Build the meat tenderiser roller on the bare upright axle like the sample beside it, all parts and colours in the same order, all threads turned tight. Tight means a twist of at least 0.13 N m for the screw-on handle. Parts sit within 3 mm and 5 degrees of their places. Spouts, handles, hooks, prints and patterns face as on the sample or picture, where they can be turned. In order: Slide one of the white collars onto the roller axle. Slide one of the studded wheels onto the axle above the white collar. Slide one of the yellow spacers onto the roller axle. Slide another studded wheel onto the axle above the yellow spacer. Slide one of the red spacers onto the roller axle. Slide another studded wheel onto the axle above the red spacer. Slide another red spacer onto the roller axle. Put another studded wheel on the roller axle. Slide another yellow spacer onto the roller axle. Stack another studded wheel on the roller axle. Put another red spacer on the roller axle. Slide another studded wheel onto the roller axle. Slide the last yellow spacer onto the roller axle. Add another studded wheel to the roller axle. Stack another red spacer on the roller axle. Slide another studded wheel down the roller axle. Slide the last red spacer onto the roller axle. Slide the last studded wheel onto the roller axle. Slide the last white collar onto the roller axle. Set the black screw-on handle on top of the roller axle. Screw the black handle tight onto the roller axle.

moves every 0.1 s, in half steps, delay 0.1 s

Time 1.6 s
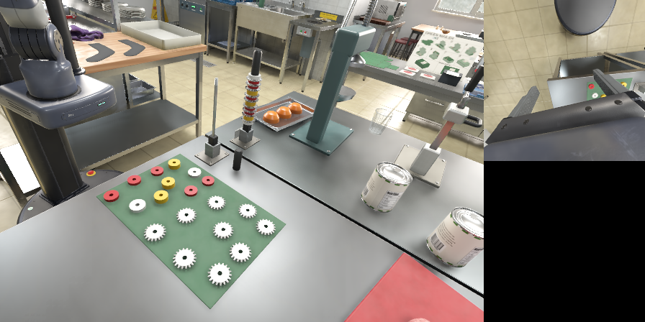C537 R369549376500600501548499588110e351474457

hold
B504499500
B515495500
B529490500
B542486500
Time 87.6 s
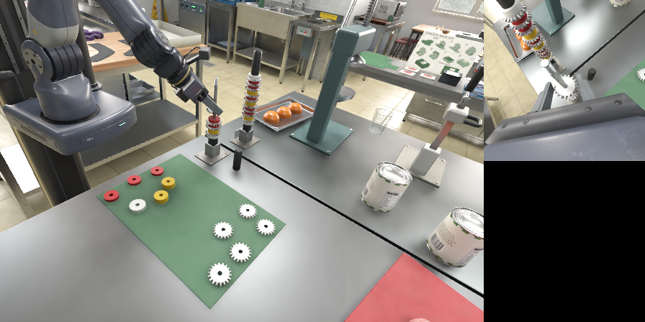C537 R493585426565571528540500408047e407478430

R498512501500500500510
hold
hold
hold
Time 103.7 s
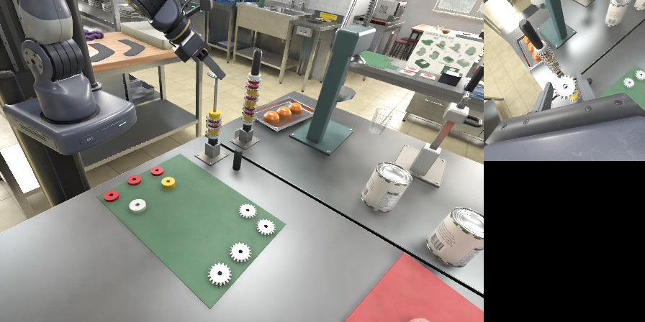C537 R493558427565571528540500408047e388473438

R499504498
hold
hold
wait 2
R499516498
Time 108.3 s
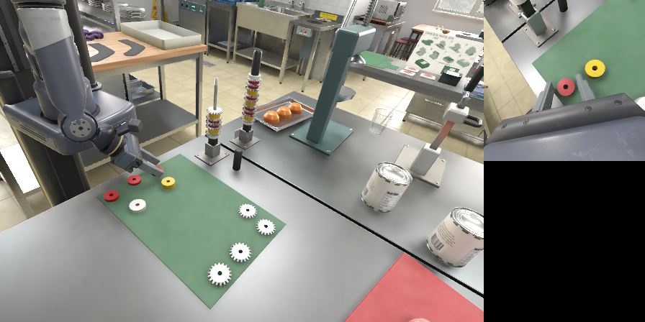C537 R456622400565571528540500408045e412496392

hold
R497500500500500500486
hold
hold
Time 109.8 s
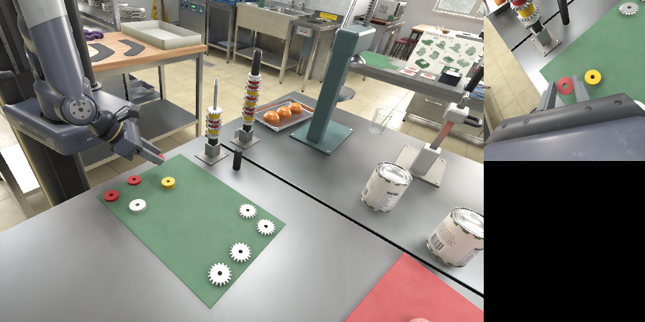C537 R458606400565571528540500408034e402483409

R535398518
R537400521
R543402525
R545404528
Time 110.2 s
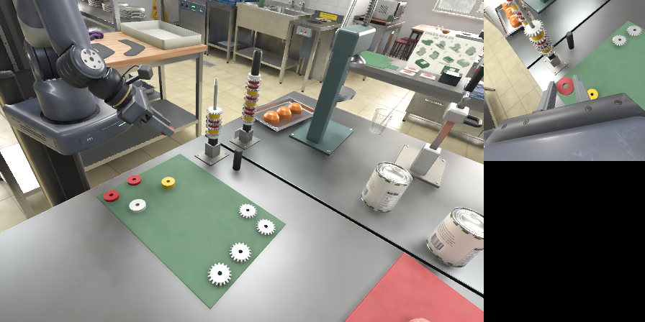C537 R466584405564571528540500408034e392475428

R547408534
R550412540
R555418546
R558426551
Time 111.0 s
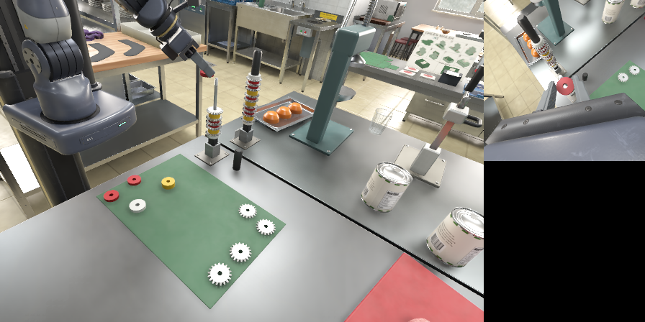C537 R490554424564571528540500408034e385473439

R514518512
R502516503
R497514500
R498512497
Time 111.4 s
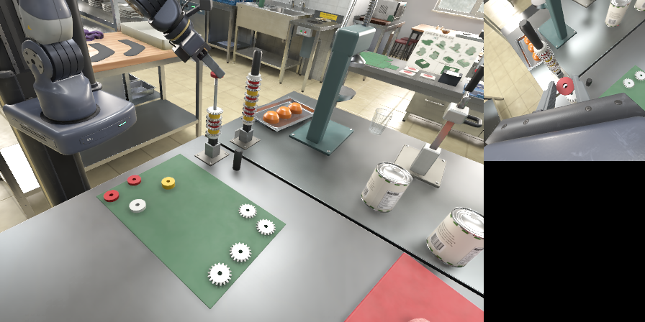C537 R493557427565571528540500409034e388473438

R499506498
hold
hold
hold
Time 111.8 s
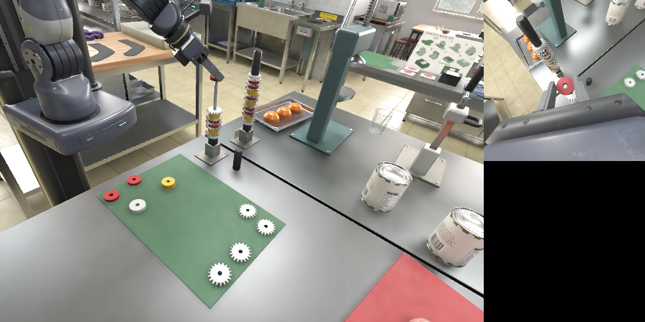C537 R493559427565571528540500408034e388473438

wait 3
R499516498
R499538498
R499566498
R497584500
R497578500
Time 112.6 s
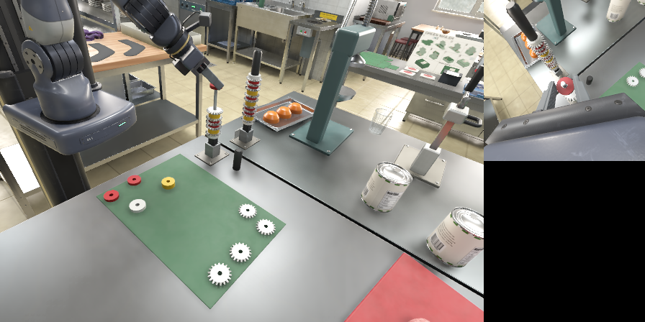C537 R493569426565570529540500408034e396475435

R499560498
R499534498
R498518501500500500510
hold
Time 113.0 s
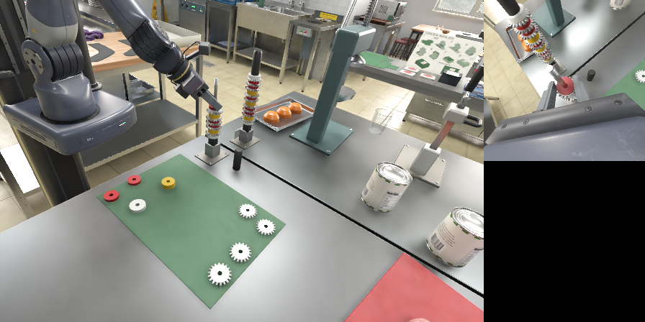C537 R493580426565570528540500408034e402477432

hold
hold
hold
hold
R484492492
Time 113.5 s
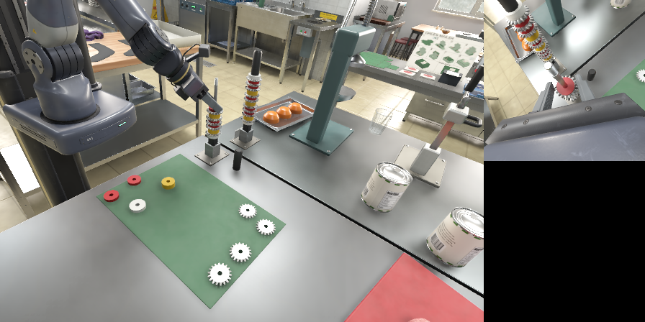C537 R493581427565570528540500408044e403477432

R469486484
R463484479
R467488468500500500504
R481498441
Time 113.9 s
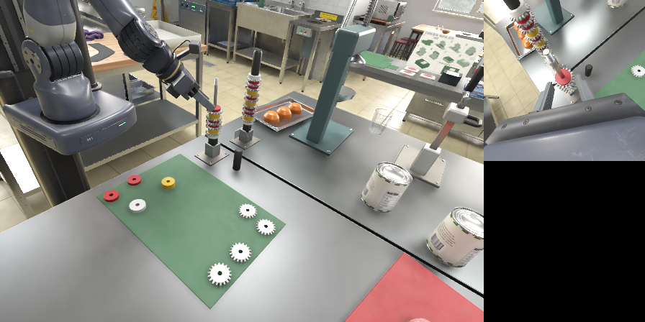C537 R486578422565570528540500408046e397475432

R497512416501500502511
R511524402
R521532399
R529540398
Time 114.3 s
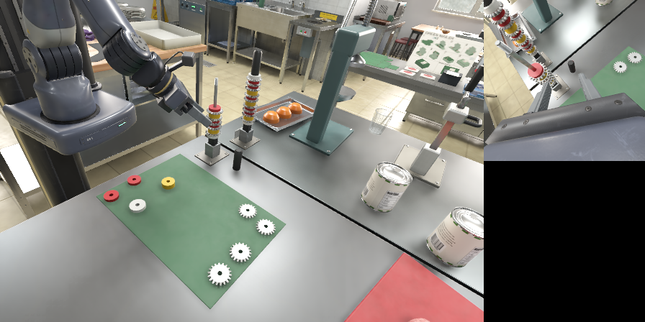C537 R488583402565570529540501408057e405479421

R531544401
R534546404
R535546406
R538548406
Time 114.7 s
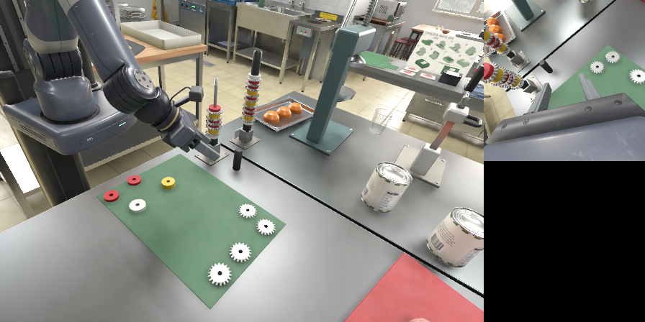C537 R496593380565570529541501409057e416490405

R540548409
R542548408
R545544408
R546544410
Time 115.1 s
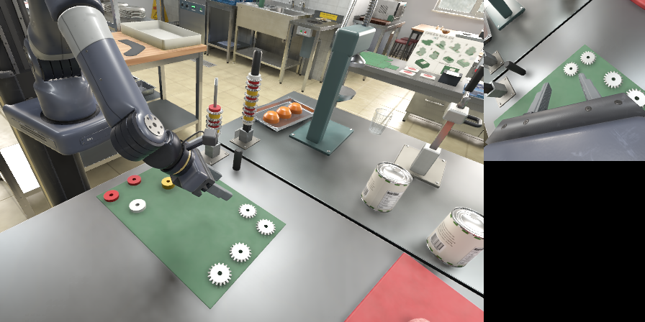C537 R505604360565570529540501409057e425506390

R544542411
R541538416
R538534429
R525526452497502500500
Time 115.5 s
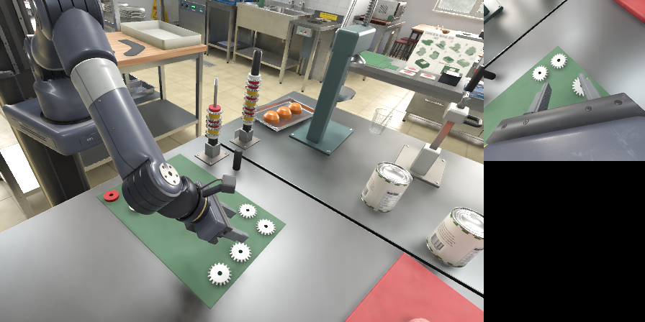C537 R514613342564571529541501409057e430525380

R514518473
R506508488
hold
hold
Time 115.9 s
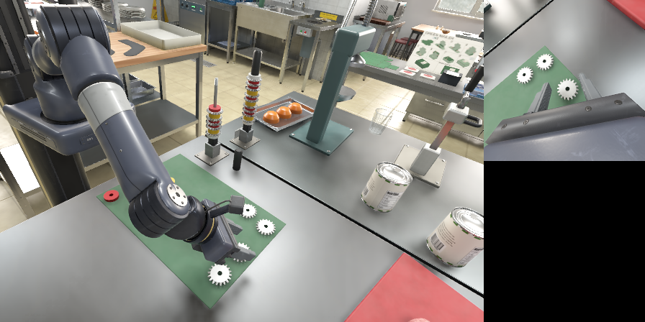C537 R516616338565571528540500408057e432531378

hold
hold
R500512503
R500526503
R498530501
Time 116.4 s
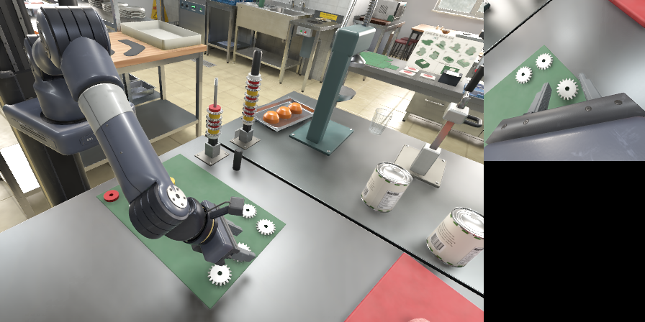C537 R517618339565571528540500408057e432532377

R497524500
R497514500
hold
hold
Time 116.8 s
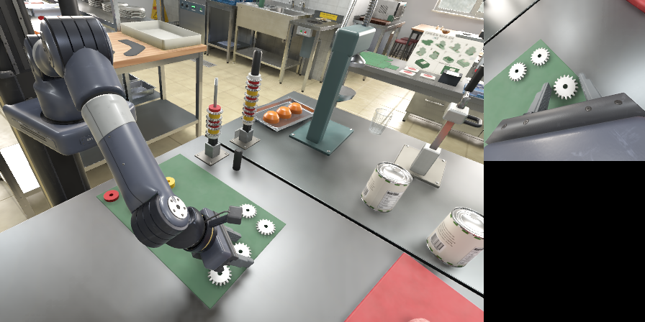C537 R516622338565571528540500408057e432535377

R498498501500500500487
hold
hold
hold
hold
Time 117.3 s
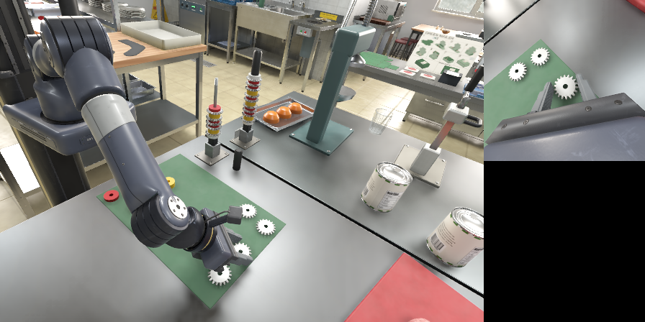C537 R516622338565571528540500408047e432535377

R498498501500500500496
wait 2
R498484501
R498466504
R497446518
R493432536
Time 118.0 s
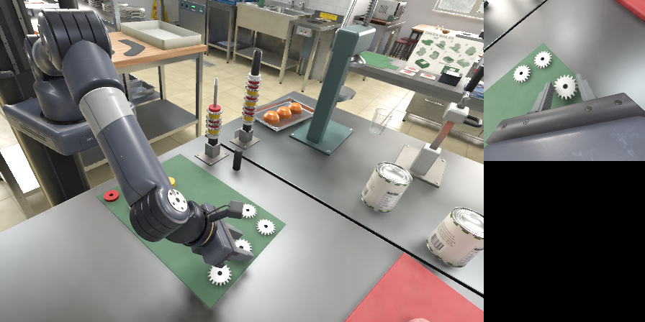C537 R516614341565571528540500408047e432529378

R490422554
R485422568
R483424575
R480424575
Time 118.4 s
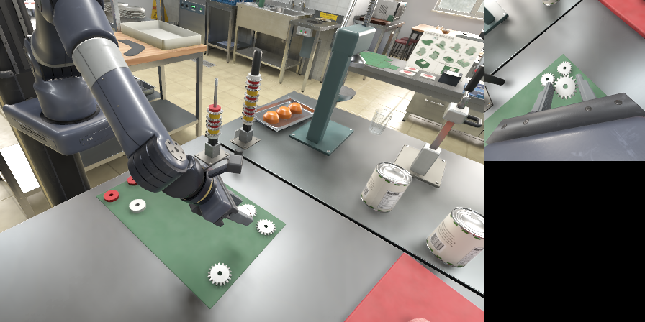C537 R513599353565571528540500408047e427510389

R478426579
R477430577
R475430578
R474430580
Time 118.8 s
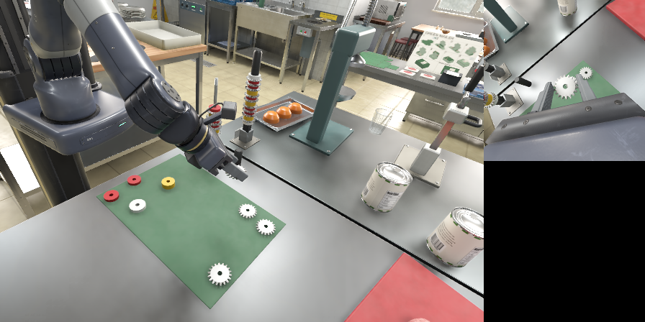C537 R509584370565571528539500408047e420494402

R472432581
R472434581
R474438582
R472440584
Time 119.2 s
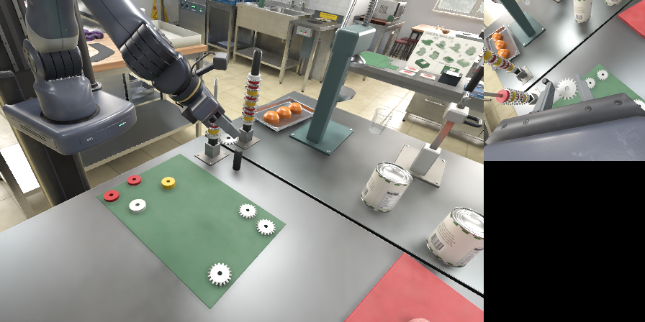C537 R503570388565571528540500408043e410483417

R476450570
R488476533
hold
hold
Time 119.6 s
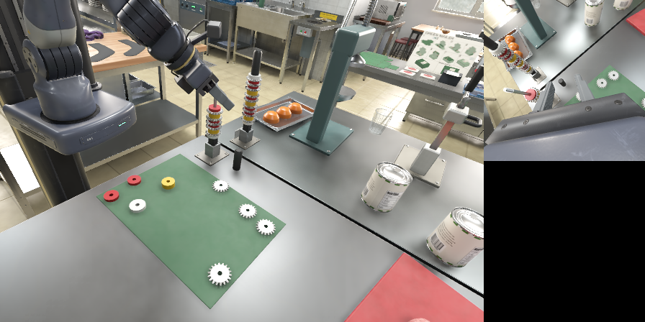C537 R500563397565571528540500408043e403478424

hold
R499516498
R499536496500500500507
R501566492
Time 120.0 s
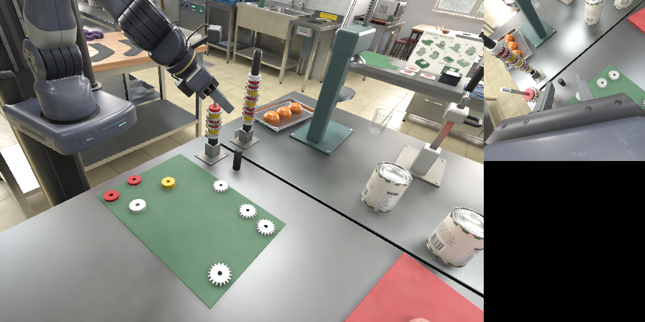C537 R500567396565571528540500408048e405479422

R503592488500500500507
R503604485
R502606483500500500503
R502608483
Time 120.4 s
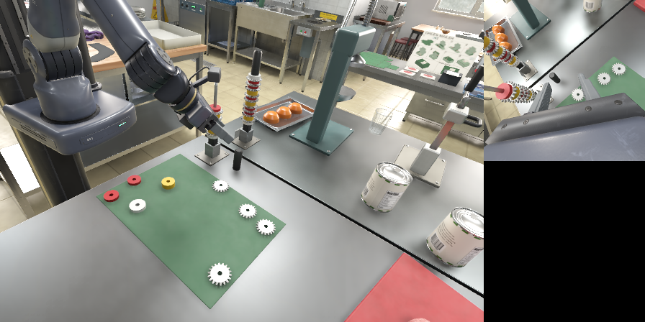C537 R501589393564571528540500408058e416487413

R503606482
R503596485
R501584489
R499560496
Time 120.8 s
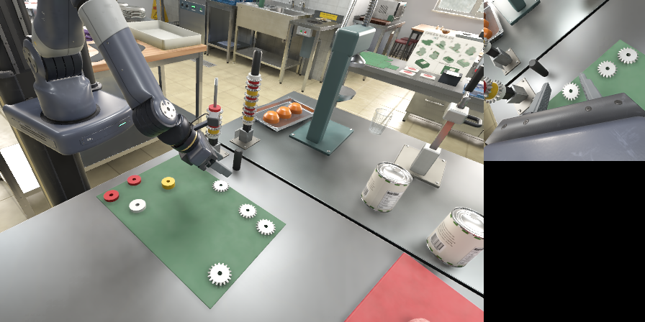C537 R502610390564571528540500408058e427499403

R499536498
R499514498
hold
hold
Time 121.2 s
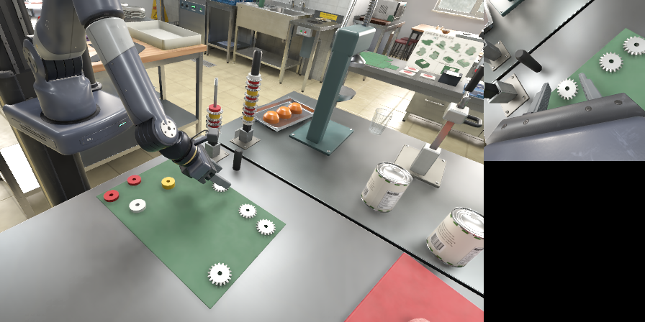C537 R502615390565571528540500408058e429502401

R498498501
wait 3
R498512501500500497500
R498526501
R498530501
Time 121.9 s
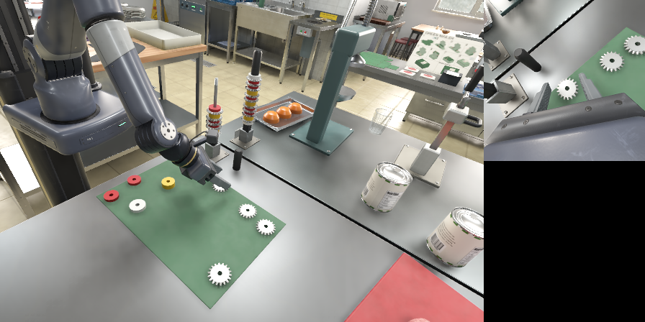C537 R502618390565570528540500408058e431504400

R498524501
R498512501
hold
hold
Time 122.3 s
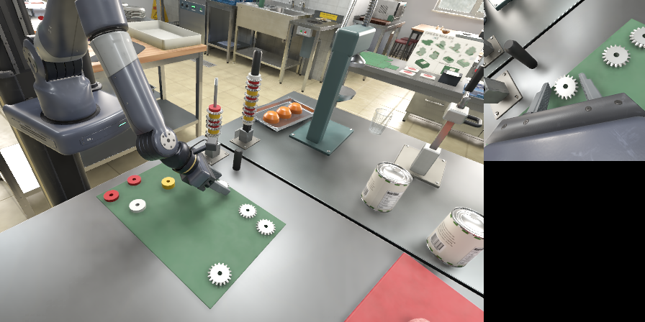C537 R502622390565570528540500408058e432506399

R498498501500500500486
hold
hold
hold
hold
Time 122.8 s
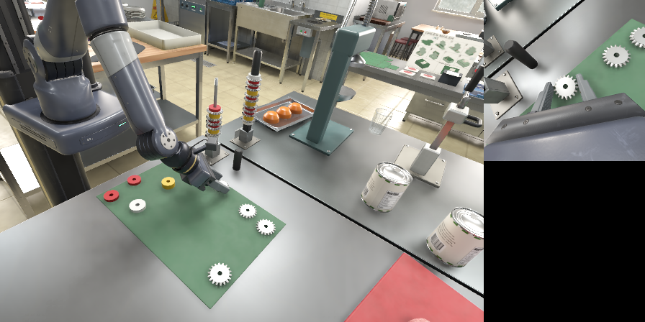C537 R502622390565570528540500408047e432506399

R497500500500500500496
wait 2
R498482501
R498462501
R498432504
R495408509
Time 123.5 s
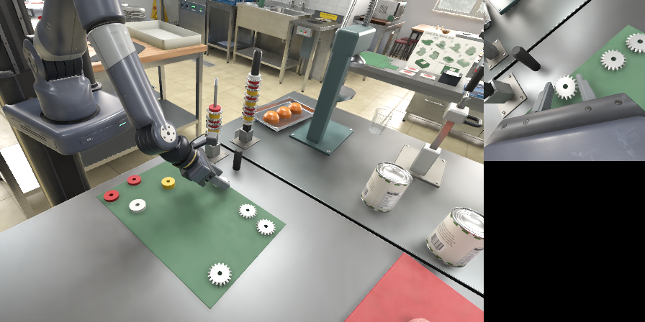C537 R502614390565570528540500408047e429501402

R494394515
R493392521
R492394525
R491394527
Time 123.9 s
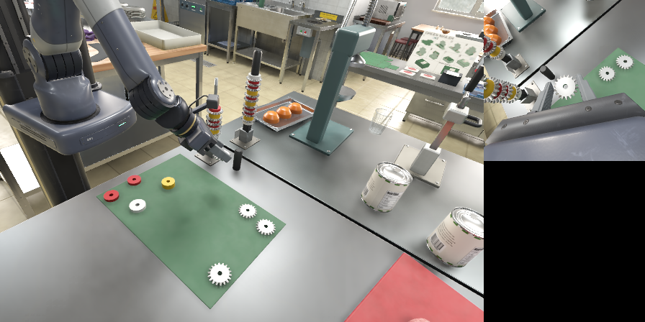C537 R501591394565571528540500408047e417487413

R489396532
R489396537
R488402543
R486406550
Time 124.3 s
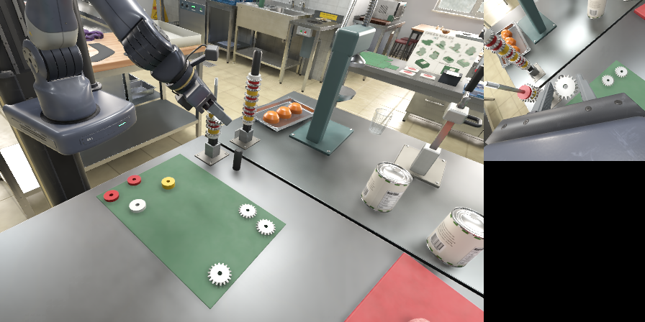C537 R499569402565571528540500408047e404478425

R483414562
R482426573
R481454579
R480478577
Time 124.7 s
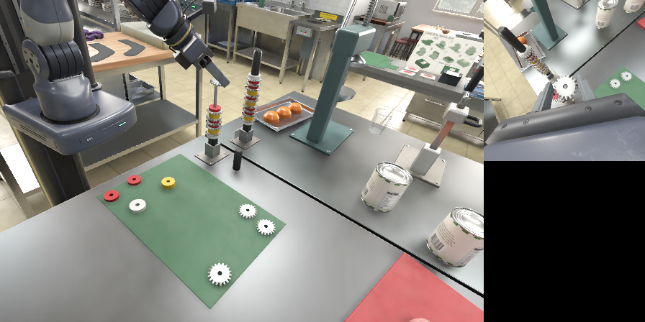C537 R495554418565571528540500408047e390474436

R485502558
R490516536
R495520517
R498516504
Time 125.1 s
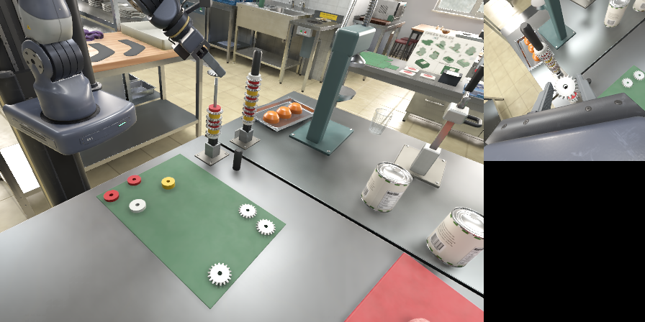C537 R493556427565571528540500408047e387473439

R499512498
R500510497
R499506498
hold
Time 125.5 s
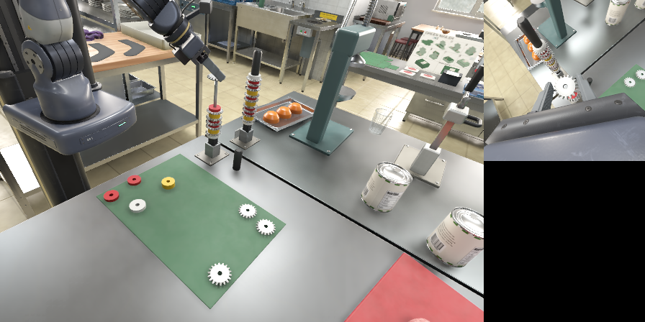C537 R493559427565571528540500408047e388473438

hold
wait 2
R500514500500502500500
R500534500500504500500
R502558499500506500500
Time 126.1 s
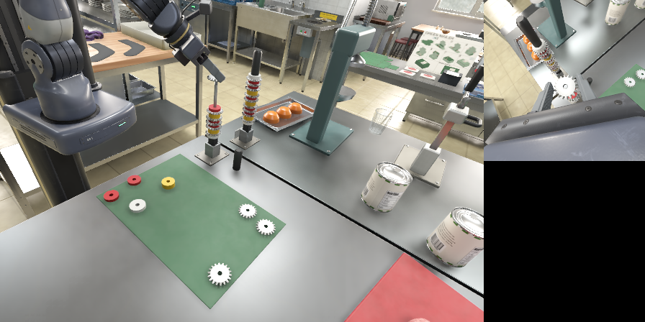C537 R493561427565571528539500408047e390473438

R500574497500510500500
R499570498500510500500
R497554500500506500500
R499534498
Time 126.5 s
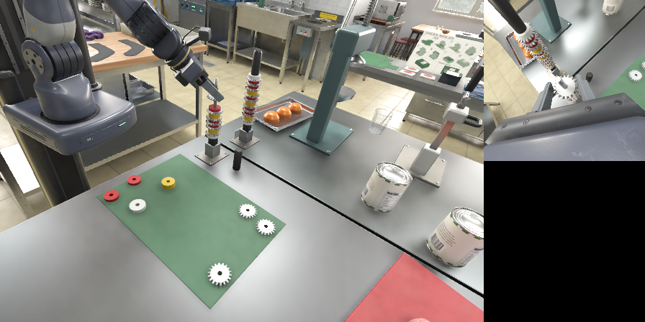C537 R493575427567571524533500406047e398475435

R499518498500502500510
hold
R498500501
hold
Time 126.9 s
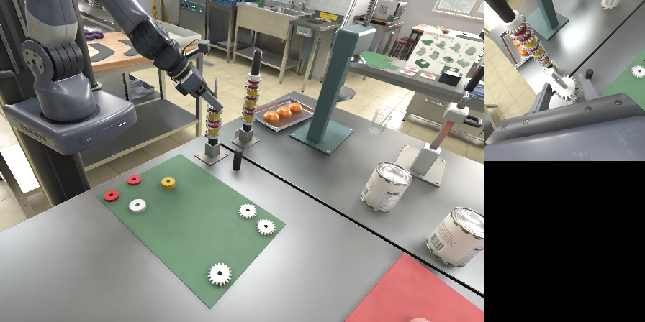C537 R493579426567571523532500405057e400476434

hold
hold
R485494494
R470488488
R461486483
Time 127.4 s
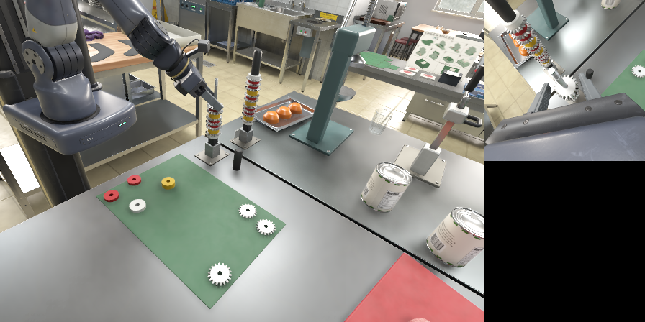C537 R491578426567571523532500405057e397475435

R458492480500500500497
R456514464500498500500
R455540446500498500491
R456562438500496500500
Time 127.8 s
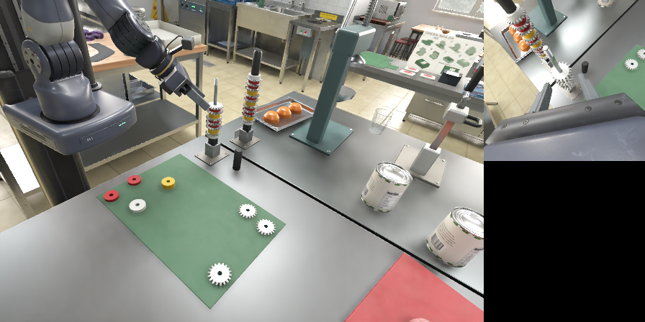C537 R482579419567570523533500406050e395475432

R459572436500494500500
R463578437500494500500
R467580439498494501500
R469580438498494501500
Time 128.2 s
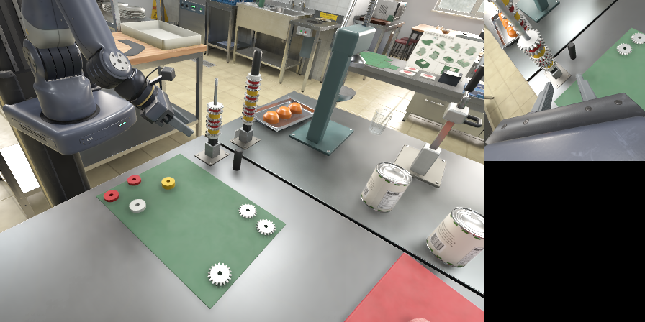C537 R474595406566570526537500407047e405481416

R470578434500496500497
R473566434500498500497
R477554442498498501500
R484540461
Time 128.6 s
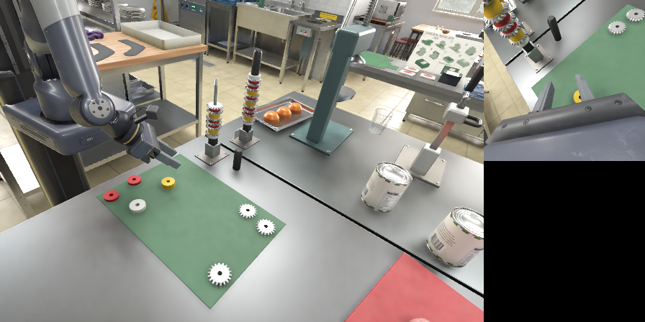C537 R468611392566570528539500408044e411492398

R491526479
R495512491500500500500
R499502498
hold
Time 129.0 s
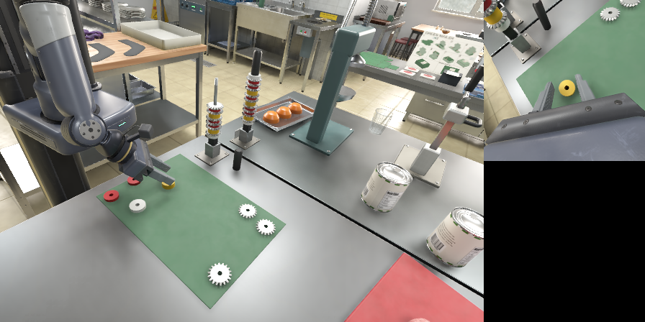C537 R466616387565570528540500408044e412495394

hold
hold
R500512500
R500526500
R500530500
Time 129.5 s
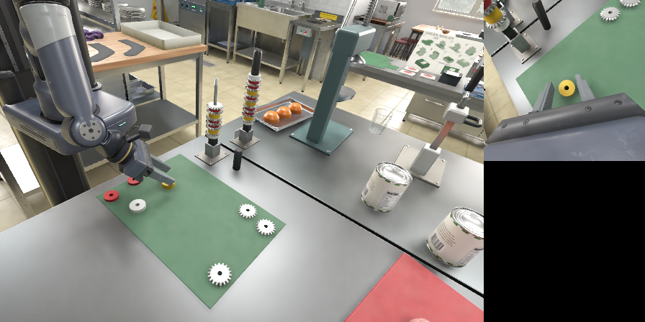C537 R467618387565570528540500408044e413497392

R498524501
R498512501
hold
hold
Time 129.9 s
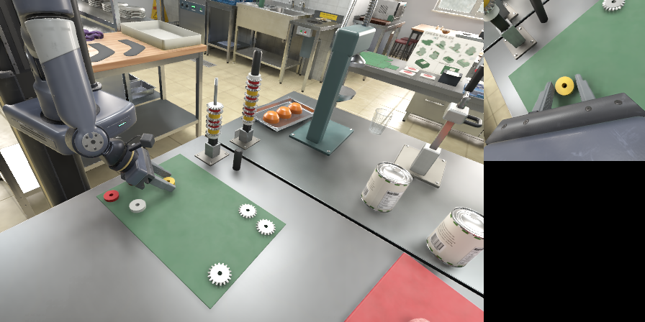C537 R467622387565570528540500408044e414499390

R498500501500500500487
hold
hold
hold
